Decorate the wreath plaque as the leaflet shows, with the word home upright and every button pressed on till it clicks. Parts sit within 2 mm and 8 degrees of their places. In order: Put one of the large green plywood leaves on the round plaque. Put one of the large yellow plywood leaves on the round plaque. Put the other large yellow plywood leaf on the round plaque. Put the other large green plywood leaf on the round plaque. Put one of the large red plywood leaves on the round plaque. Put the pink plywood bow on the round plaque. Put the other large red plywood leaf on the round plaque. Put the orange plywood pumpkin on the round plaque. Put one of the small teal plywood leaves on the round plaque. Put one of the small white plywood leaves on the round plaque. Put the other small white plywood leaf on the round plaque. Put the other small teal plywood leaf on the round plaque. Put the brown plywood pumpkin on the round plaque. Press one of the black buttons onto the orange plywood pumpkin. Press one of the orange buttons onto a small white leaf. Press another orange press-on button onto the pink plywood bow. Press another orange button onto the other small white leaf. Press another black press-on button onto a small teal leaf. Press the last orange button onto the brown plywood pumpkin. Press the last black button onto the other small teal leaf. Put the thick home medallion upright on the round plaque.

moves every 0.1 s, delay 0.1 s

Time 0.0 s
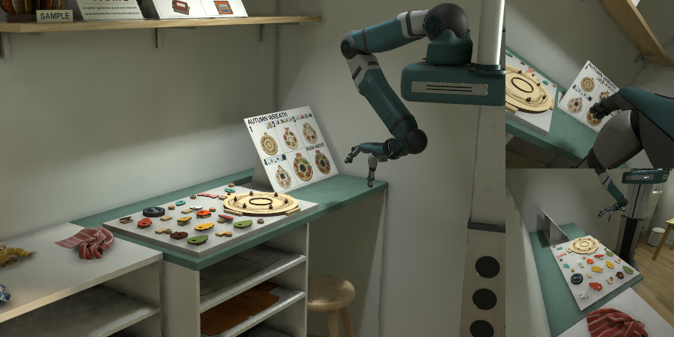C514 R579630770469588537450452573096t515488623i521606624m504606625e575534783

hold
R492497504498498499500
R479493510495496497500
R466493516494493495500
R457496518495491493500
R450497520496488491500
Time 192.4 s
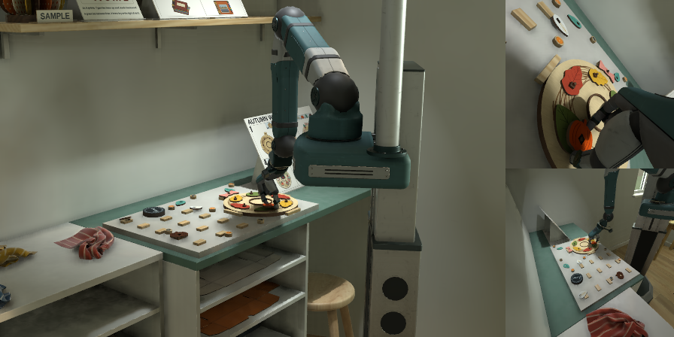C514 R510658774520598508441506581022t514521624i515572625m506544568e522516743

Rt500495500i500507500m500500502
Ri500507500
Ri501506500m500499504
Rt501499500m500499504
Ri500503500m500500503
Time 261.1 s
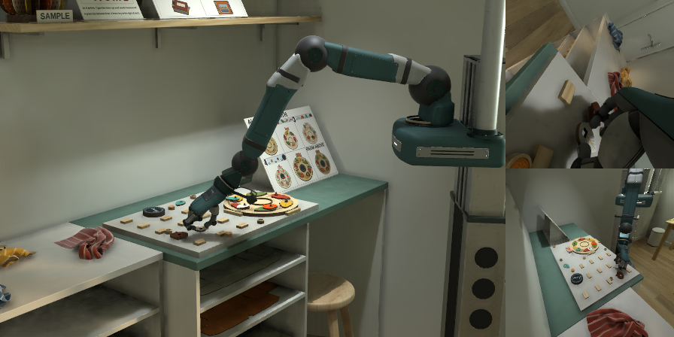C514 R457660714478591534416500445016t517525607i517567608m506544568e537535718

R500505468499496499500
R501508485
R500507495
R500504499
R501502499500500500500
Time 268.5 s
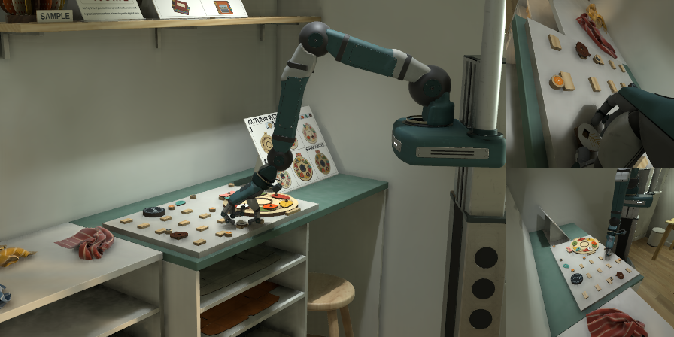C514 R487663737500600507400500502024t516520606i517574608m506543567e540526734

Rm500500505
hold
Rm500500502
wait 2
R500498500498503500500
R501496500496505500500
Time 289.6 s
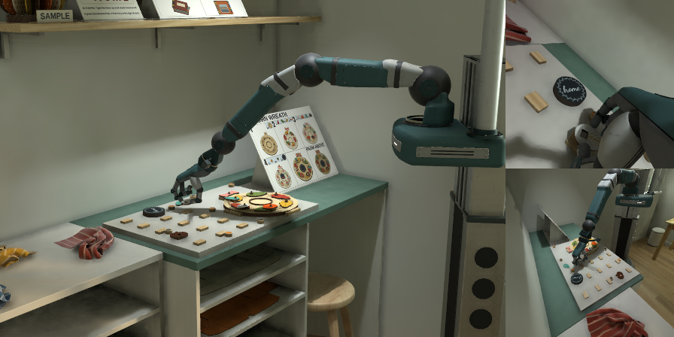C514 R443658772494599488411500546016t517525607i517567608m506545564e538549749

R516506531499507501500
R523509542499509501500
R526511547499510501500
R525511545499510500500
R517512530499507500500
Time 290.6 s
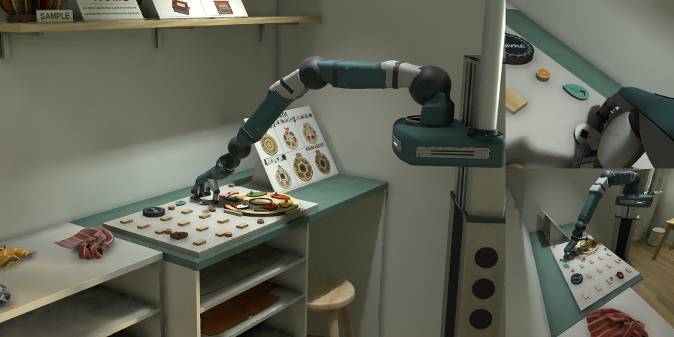C514 R455665797490599487421500561016t518525607i517567608m506545564e542552761

R499502499508488495500
R499501499509486495500
R499501499511483494500
R499501499512481494500
R499501499513481495500
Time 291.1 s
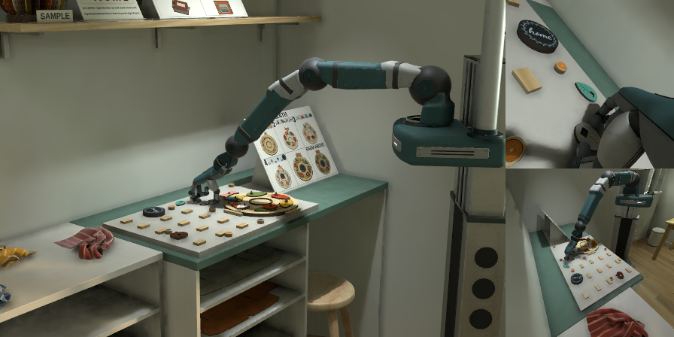C514 R455665797501600502408500539016t518525606i517567608m506545564e542553761

R500501499514480496500
R500501498515480496500
R500501498515481497500
R500501498514483498500
R500501498514484499500
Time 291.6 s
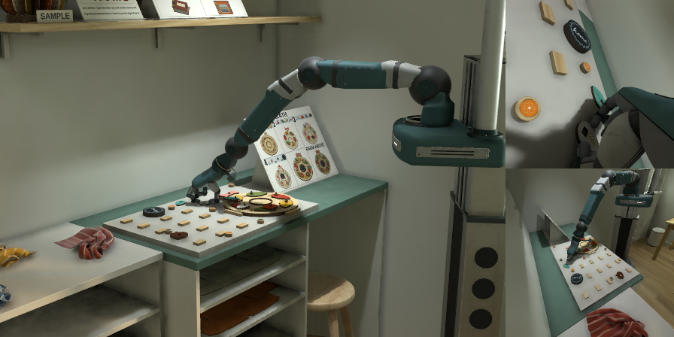C514 R455665797501596528400500506016t518525606i517567608m506545564e541552759

R500501498513486500500
R500501498512488501500
R500501498510490501500
R501501499508492501500
R501501500505496500500
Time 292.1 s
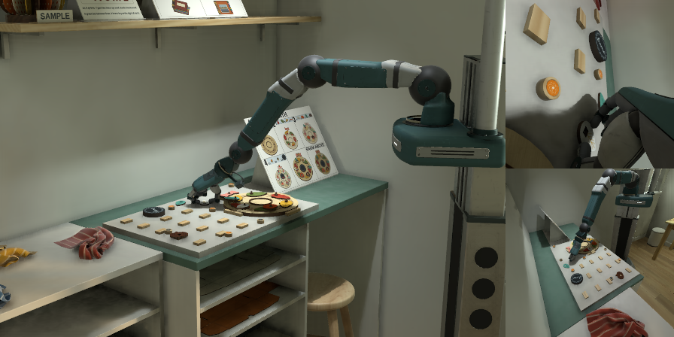C514 R455665797492588547401500484015t517525606i517567608m506545564e541551758

hold
R500501500
R500501500500500500500
Rt499501500i500497499
Rt499500500i500499500
Rt500499500i500501500
Rt500496500i500503500
Rt500494501i499505500
Rt500495500i499507500m500499504
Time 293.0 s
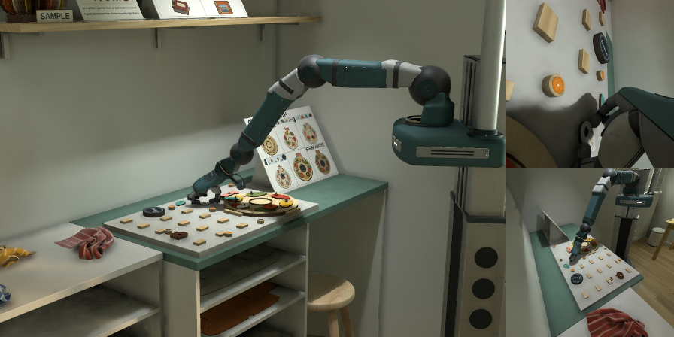C514 R455665797491587549402500482017t517524606i517568607m506545564e541551758

Rt500498500i499507500m500499507
Ri499505500m500499507
Rm500500505
Rm500500503
hold
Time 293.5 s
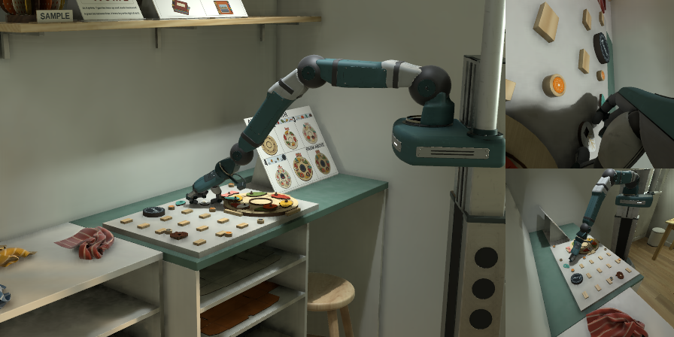C514 R455665797491587549402500482025t517520606i516576607m506543572e541551758

hold
R500489500495504500500t500505499i501495499m500500499
R500478499490509499500t500510497i501490497m500500497
R500472499488511499500t501511497i502489497
R501475499489511499500t500495501i500503502m500500502
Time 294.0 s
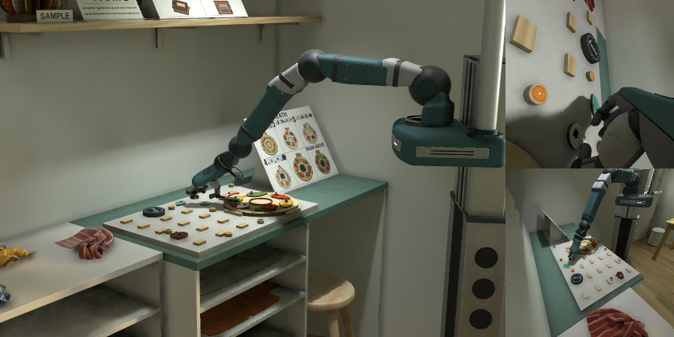C514 R455659797495591542401500490015t517526605i517569605m506543572e541547758

R501484500493507499500i499507503
Rt499492502
hold
hold
R500510500
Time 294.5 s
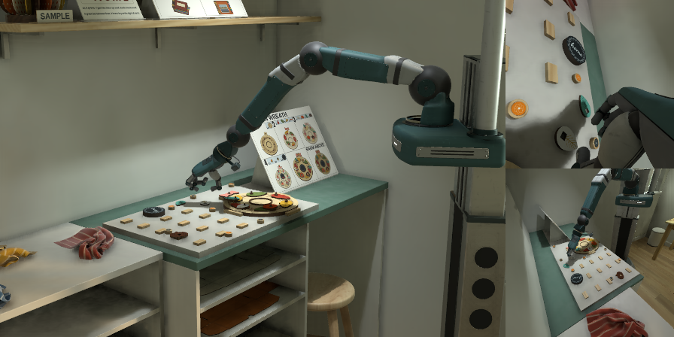C514 R455654796499594534400500498024t516520606i517574608m506543574e542541758

R500519500
R500525500
R500523500
R500516500
R500509500
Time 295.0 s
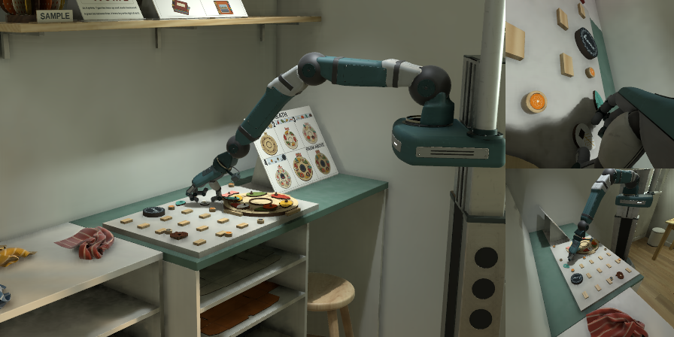C514 R455664797500594534400501498024t516520606i517574608m506543574e541549758

hold
hold
Rt501505500i501495500
hold
Ri500495500
Rt500502500i500495500
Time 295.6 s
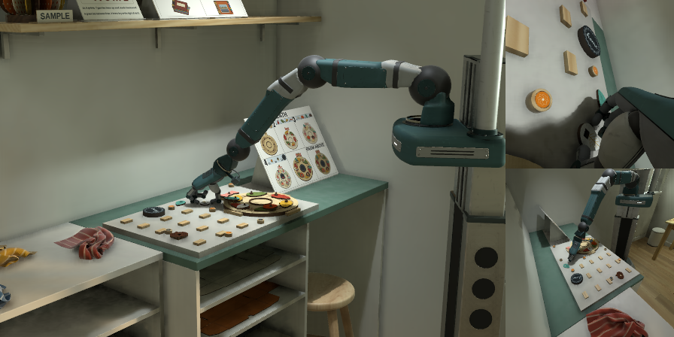C514 R455665796499594534400500498021t517522607i517572608m506543574e541551758

Rt500502500i500495500
Ri500498500
R500501500t500499499i500499499
Rt500501499i501497499m500500497
hold
Rt500503499i500496499m500500497
Rm500500497
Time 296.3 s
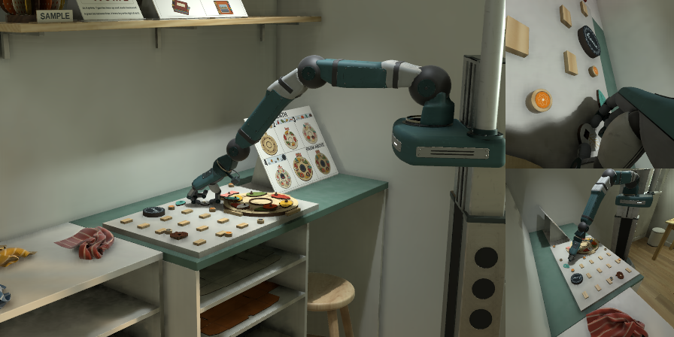C514 R455665796499594534400500498016t517525606i517568607m506543572e541551758

Rt500503499m500500497
Ri501495499m500500497
Rm500500497
R500500500502498500500
R500500500504495500500m500501497
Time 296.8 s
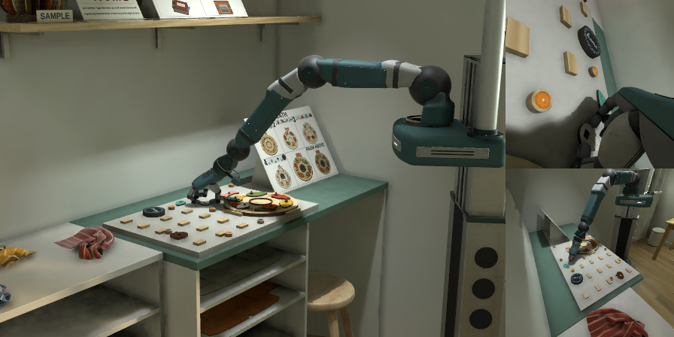C514 R455665796499594535400500498016t517525606i517568608m507543567e541551758

R501500500506493500500
R501500500507493501500
R501500500507493501500
R500500500506494501500
Rt500501499i500496498
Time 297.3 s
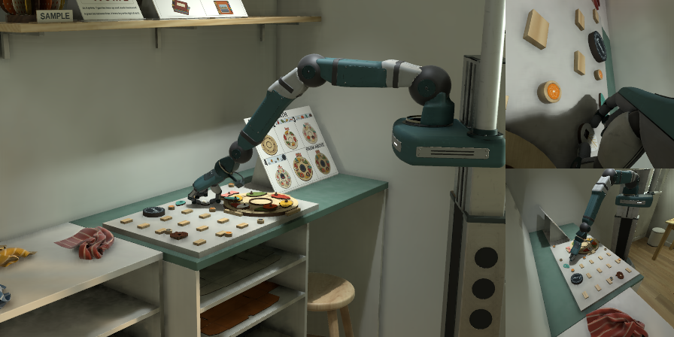C514 R455665797494589545401500486016t517525606i517568608m507544565e541550758

R500500500501499500500i500497499m500500502
hold
Rm500500502
Rt500501500
Ri500499500m500500499
Rt500499500i500501500
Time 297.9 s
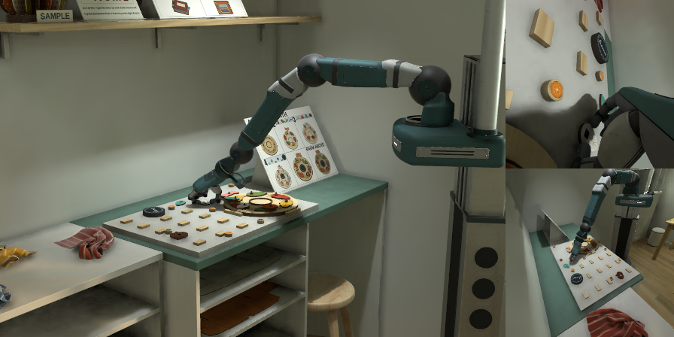C514 R455665797493588546401500484016t517525606i517568608m507544567e541550758

Rt500496500i500503500
Rt499494501i499506500
Rt499496500i499506500m500499504
Ri499505499m500500506
Ri500501499m500500506
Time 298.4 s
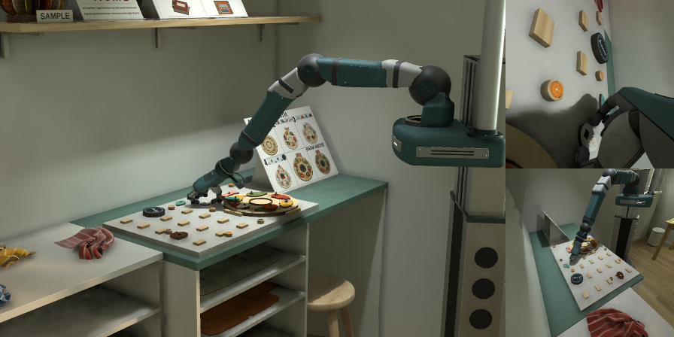C514 R455665797493588546401500484024t517520607i516573608m507544566e541550758

Rm500500504
Rm500500503
hold
hold
R500498500
R500496500
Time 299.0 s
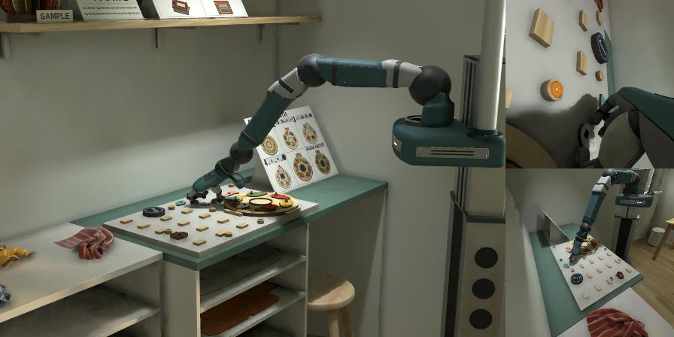C514 R455665797493588546401500484024t516520606i516574607m507544574e541550758

R500499500
R500504500
R500505500
hold
hold
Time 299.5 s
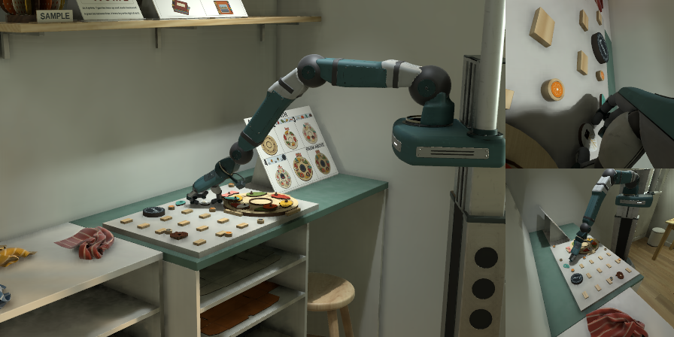C514 R455665797493588546401500484024t516520606i516574607m507544574e541550758

Rt500504500i500496501
hold
Ri500495500
R501501500t501503500i501495500
Ri501495500
Rt501502500i501495500
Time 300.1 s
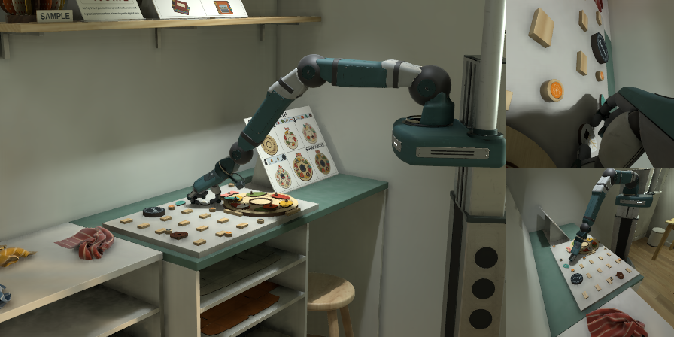C514 R455665796493588546401500484018t517524606i517570608m507544574e541550758

Rt500502500i501495500
Rt499499499i500499499
Rt500502499i501497498m500500498
Ri500497498m500500497
Rt500503499i500496499m500500497
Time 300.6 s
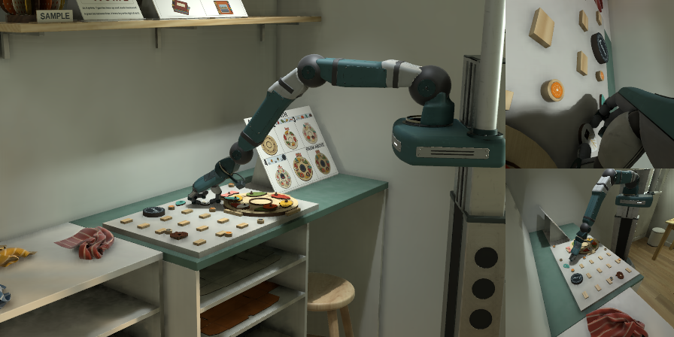C514 R455665796493588546401500484016t517525606i517568607m507544573e541550758

R500499500m500500497
R500496500m500500497
R500492500m500500497
R500488500t500501500i500497499m500500497
R500487500
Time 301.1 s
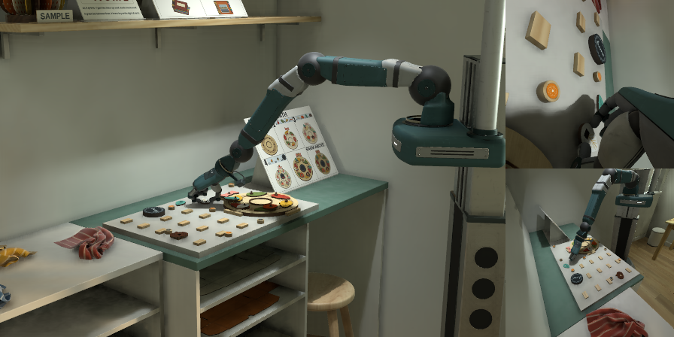C514 R455663796493588546401500484016t517525606i517568608m507544568e541548757

R500488501m499500500
R500493500t500501499m500500501
hold
hold
hold
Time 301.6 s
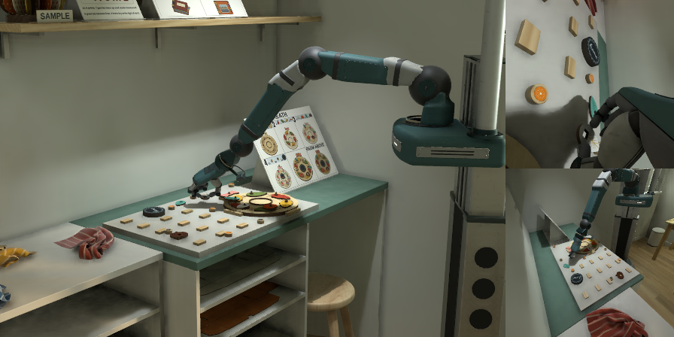C514 R455659796493588546401500484016t517525607i517568608m506544568e541544757

R504497495
R508495486499499500500
R515495470498498500500
R522498456497498500500
R526500447496497499500
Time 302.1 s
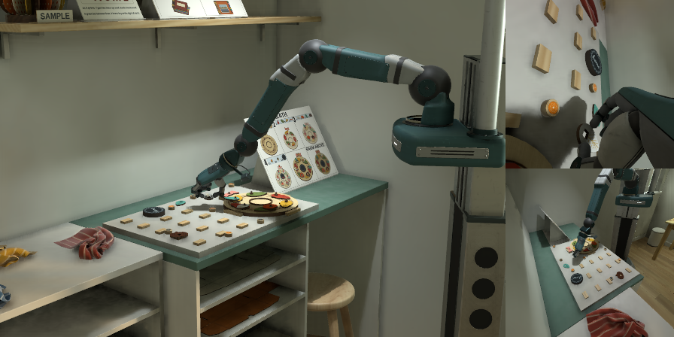C514 R459657790492589545401500483016t517525607i517568608m507544568e541539755

R528500444495497499500
R528500444495497499500
R528500444495496499500t500502499i501496499
R528501443496495498500t500503499i501495499m500500499
R528501443496495498500m500500498
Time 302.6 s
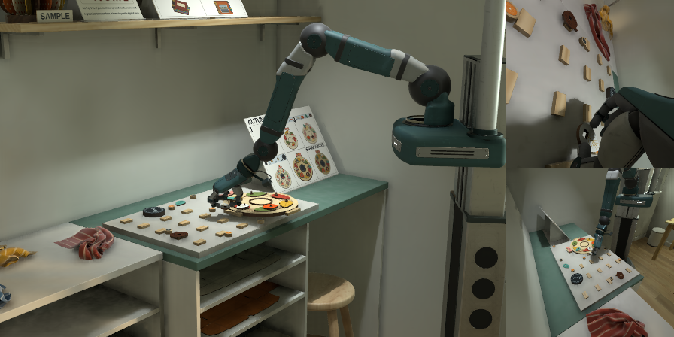C514 R473657762490592538403499477016t517525607i517568608m507544568e541527744

R526501446496495498500
R523502452496495498500m500500498
R516507467
R508510482499498499500
R502511492
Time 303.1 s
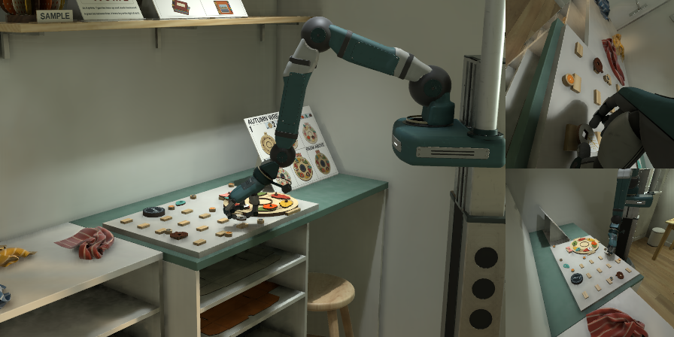C514 R487659737490595531405500469016t517525607i517567609m507544565e541522732

R500509497t500502499i500497498m500500501
R500507499m500500502
R500504499500500500500
R500502500m500500502
hold
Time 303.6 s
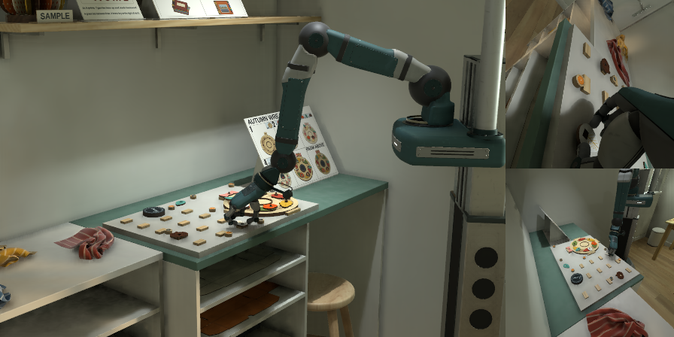C514 R487663736490595531405500468016t517525607i517567608m507544566e540526731

R500501500
hold
Rt500501499
Rt500501500i500499500
Rt500499500i500501500
Rt500496500i500503500
Rt499494501i499506500
Rt499496500i499506500m500500503
Rm500499505
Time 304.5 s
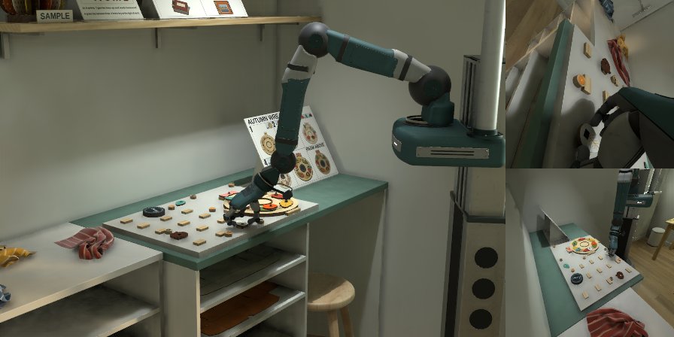C514 R487663736490595531405500468023t517520607i517572608m507544568e540526731

hold
Rm500500503
Ri500499500
Rm500500502
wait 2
R500489500498503500500
R500479501495506499500
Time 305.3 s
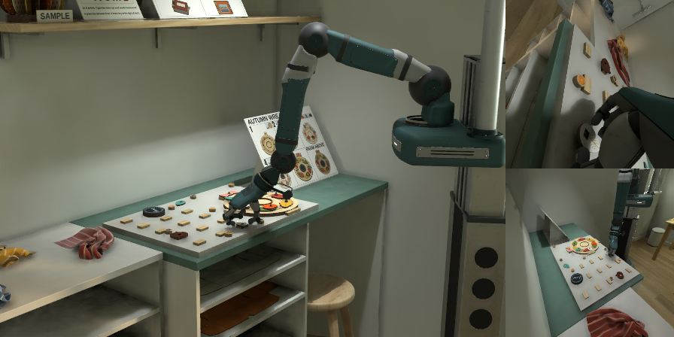C514 R487663736490595531405500468024t516520607i516574608m507543574e540526731

R501474501495507499500
R501476501495506499500
R500485501497504499500
R500494501
hold
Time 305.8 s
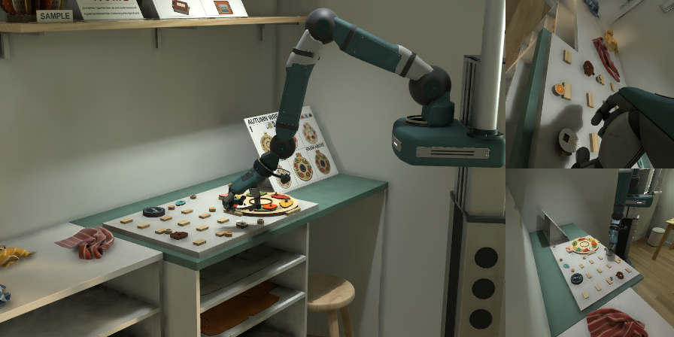C514 R487652736494597524403500477024t516520607i516574608m507543575e544516731

R500500500
R500502500
R500510500
R499519500
R499523499
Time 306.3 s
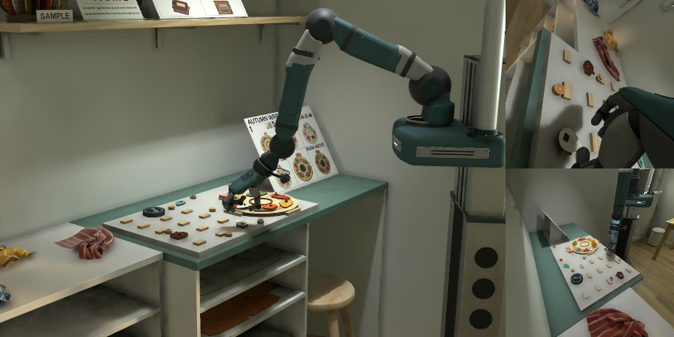C514 R487654736494597524403500478024t516520607i516574608m507543575e544518731

R500523499
R500516500
R500509500
R500503500
hold
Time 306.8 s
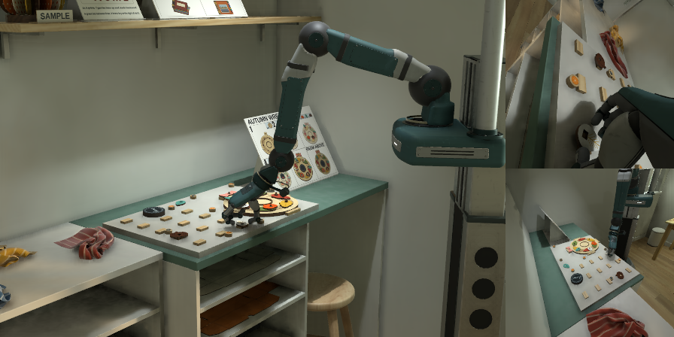C514 R487663736494597524403500478024t516520607i516574608m507543575e540526731

R500500500
hold
Rt501504500i501495500
hold
Rt501505500i501495500
Rt500503500i500495500
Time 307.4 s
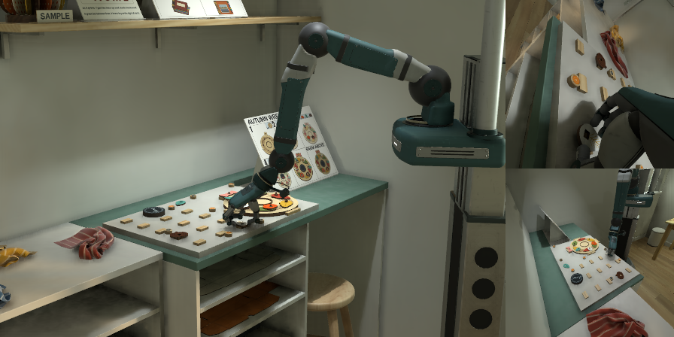C514 R487663736494597524403500478018t517523607i517569608m507543575e540526731

Ri500495500
Rt499499499i500499499m500500499
Rt500501499i501497498m500500497
hold
Rt500504499i500496499m500500497
R500499500i500496499m500500497
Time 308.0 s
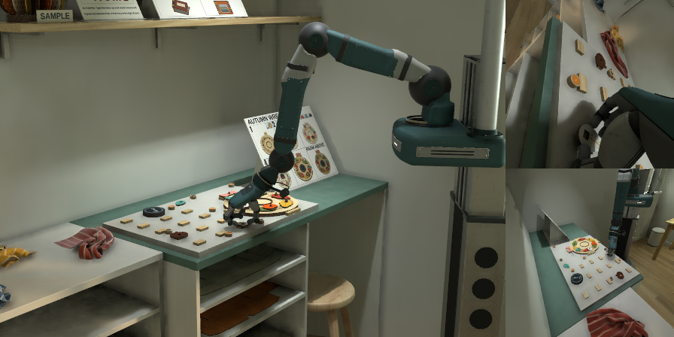C514 R487663736494597524403500478016t517524606i518567608m507543572e540526731

R500497500t500503499m500500497
R500492500m500500497
R500488500
R500487500m500500497
R500488500
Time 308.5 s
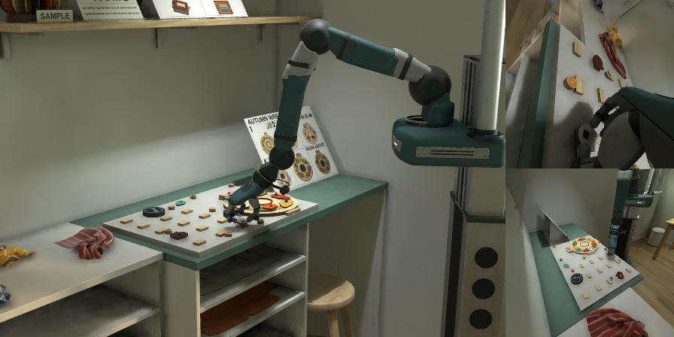C514 R487661736494597524403500478016t517525607i517567608m507543568e541523731

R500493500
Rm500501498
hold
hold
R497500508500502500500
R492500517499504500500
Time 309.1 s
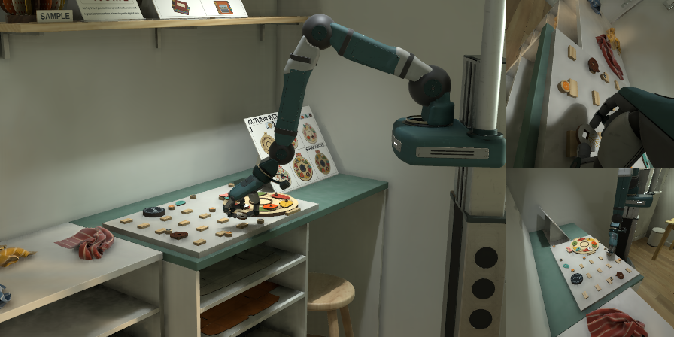C514 R487657736494597524403500478016t517525607i517567608m507544564e542521731

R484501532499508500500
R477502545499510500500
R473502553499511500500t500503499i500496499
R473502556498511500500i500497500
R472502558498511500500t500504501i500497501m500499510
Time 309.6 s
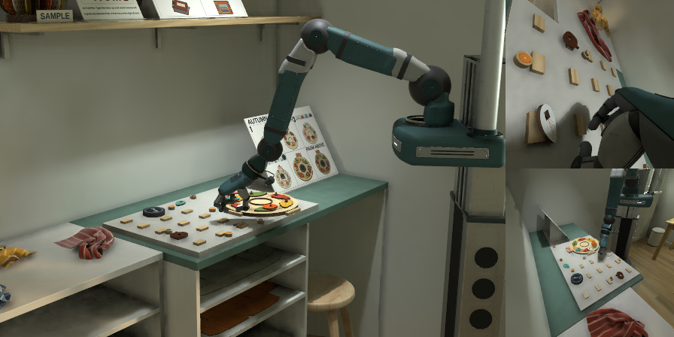C514 R478658753498597522400500491011t517527606i518562607m507544564e541525740

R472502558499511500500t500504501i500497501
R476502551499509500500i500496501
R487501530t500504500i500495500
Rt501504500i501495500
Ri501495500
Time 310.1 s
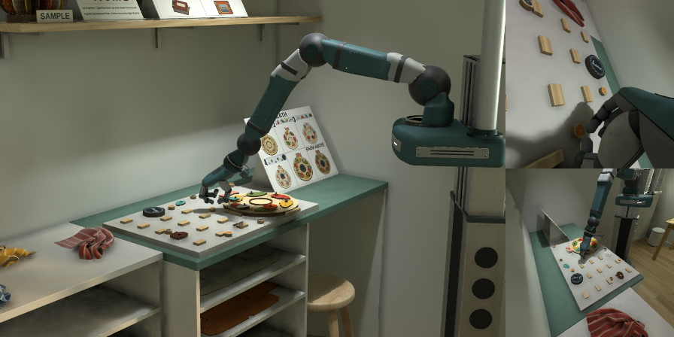C514 R465659777502598520400501507003t517532606i518558608m507543574e541535752

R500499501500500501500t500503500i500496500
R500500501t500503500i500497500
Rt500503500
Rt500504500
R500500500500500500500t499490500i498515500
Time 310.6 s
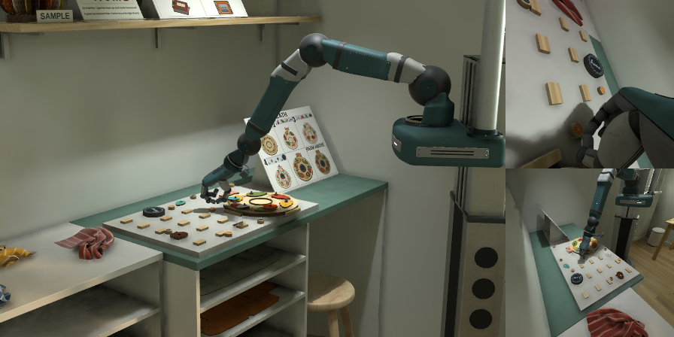C514 R465659778502598520400500508000t518537607i519552608m507543574e541535752

Rt498480500i497523499
Rt498481501
Rt499488501i499512499
Rt499495500
hold
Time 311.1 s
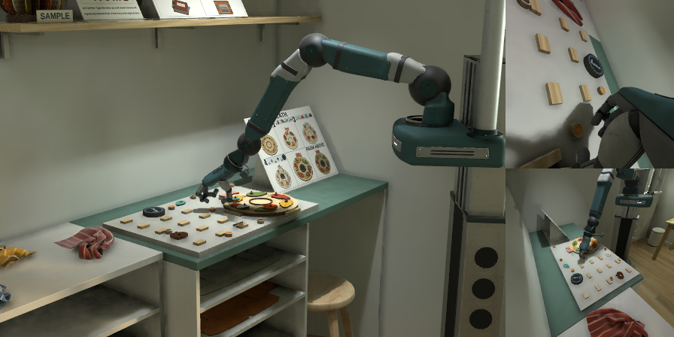C514 R465659778502598520400500508025t516519608i516574607m507543574e541535752

hold
Rt501500499
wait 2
R500496500
R500491500
R500483500
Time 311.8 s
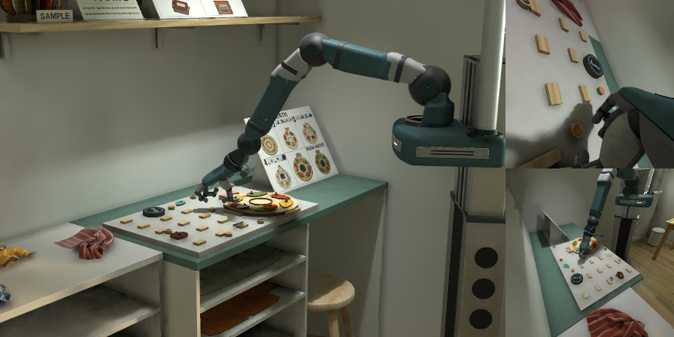C514 R465659778502598520400500508028t516517606i516576607m507543574e541534752

R500479500
R500482500
R500488500
R500494500
hold
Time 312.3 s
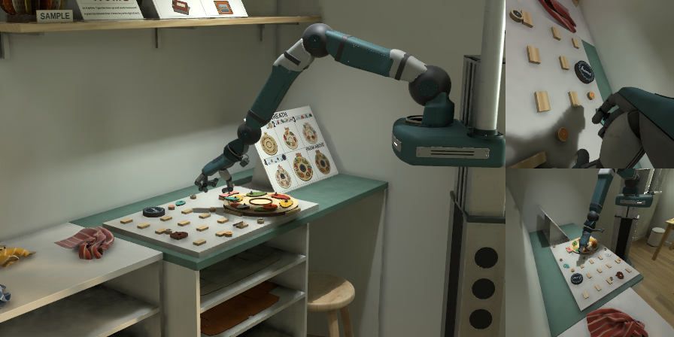C514 R465650778501598520400500508028t516517606i516576607m507543574e543528751

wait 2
Rt504502501i499503502m500500501
Rt527515504i499519507m499499515
Rt546535497i502539506m497528545
Rt546553483i508554492m497581544
Rt523562469i508542485m499601513
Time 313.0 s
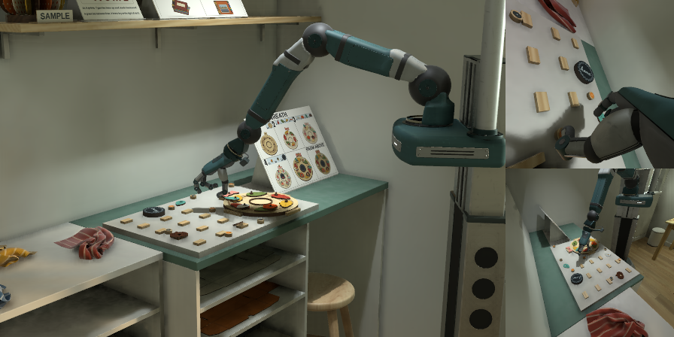C514 R465650778502598520400500508027t554539609i516607615m504555610e543527751

Rt495554469i508520489m501575485
Rt486533480i505508493
Rt492512492i501500501m500507495
Rt496495505i494479517m499478513
Rt492478513i491445528m499430514
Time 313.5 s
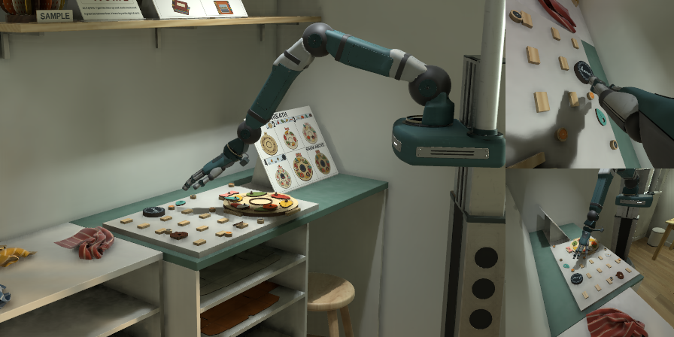C514 R465650778502598520400500508027t561601575i525638602m504647609e543527751

Rt481465513i493421520m501405480
Rt469457501i497436507m503427453
Rt471466495m502469456
Rt482478494i501489498
Ri500496499m500499494
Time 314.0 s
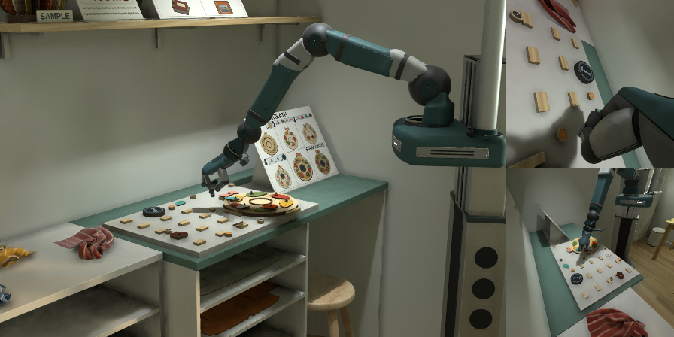C514 R465650778502598520400500508000t528551586i516553626m506544578e543527751

Ri500496499m500500498
R498500501499502500500t498498499
R494500503496505501500t498498499i501497499m500500499
R488501507493510502500t499499499
R482503510489516503500t499500498
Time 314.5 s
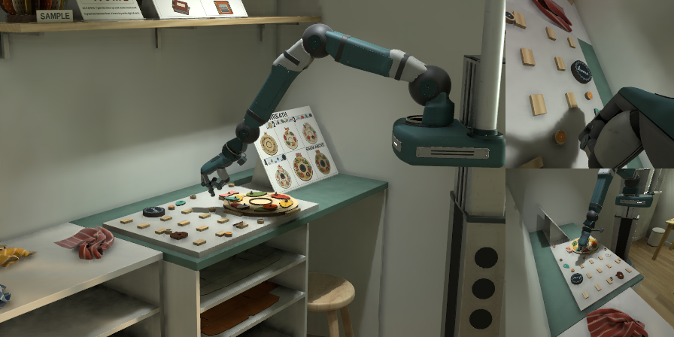C514 R463650779502599516401500513000t522544582i517549625m506544575e543528751

R480503510488517503500
R484502507490514502500t499500499
R491500504494508502500i500499500
hold
R499500501500501501500
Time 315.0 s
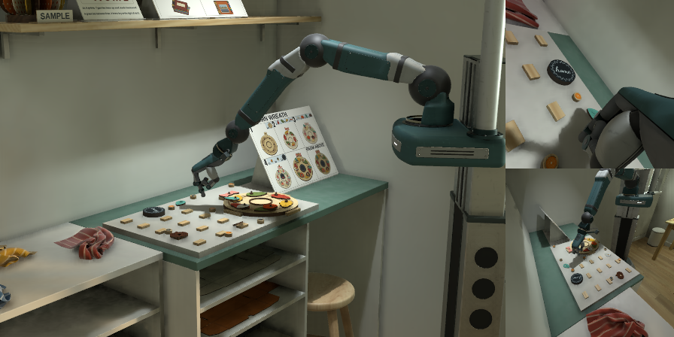C514 R456651781501600500406500534000t521544580i518548625m506544574e542535753

R500500501500500500500
hold
hold
R503501499498500496500
R507502499497500492500
